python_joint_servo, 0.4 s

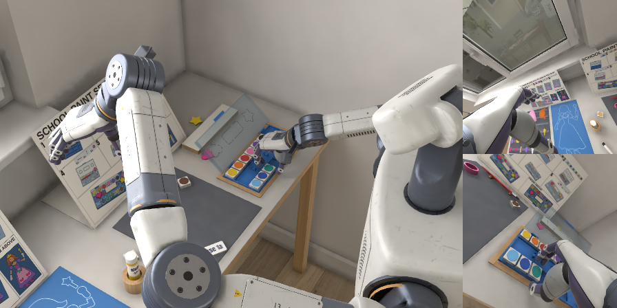R joints -43 59 19 110 26 -41 46, 383 -532 29, 5 -7 -100, 93 -36 7, 42, tips 15 18 124, 24 76 126, 7 76 126, -10 40 63, -22 40 57. L joints 109 9 -73 70 69 -97 57, 625 -10 518, 0 0 -100, -100 0 0, 96, tips 15 12 123, 21 -106 124, 4 -106 125, -13 -107 122, -28 -104 102. Torso joints 659. Base. Camera 204 746 1310, 16 -70 -69, -98 -21 -1
right.servo_j([-0.747, 1.024, 0.327, 1.914, 0.449, -0.722, 0.810])
right.gripper.move(0.042)
right.move_thumb(0.015, 0.018, 0.124)
right.move_index(0.024, 0.076, 0.126)
right.move_middle(0.007, 0.076, 0.126)
right.move_ring(-0.010, 0.040, 0.063)
right.move_little(-0.022, 0.040, 0.057)
left.servo_j([1.909, 0.164, -1.272, 1.224, 1.199, -1.690, 0.993])
left.gripper.move(0.096)
left.move_thumb(0.015, 0.012, 0.123)
left.move_index(0.021, -0.106, 0.124)
left.move_middle(0.004, -0.106, 0.125)
left.move_ring(-0.013, -0.107, 0.122)
left.move_little(-0.028, -0.104, 0.102)
torso.move(0.659)
base.move(0.000, 0.000, 0.000)

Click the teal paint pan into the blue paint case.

right.servo_j([-0.857, 1.066, 0.386, 1.908, 0.604, -0.670, 0.751])
right.gripper.move(0.043)
right.move_ring(-0.010, 0.040, 0.066)
right.move_little(-0.021, 0.040, 0.058)
left.servo_j([1.908, 0.160, -1.273, 1.217, 1.199, -1.688, 0.990])
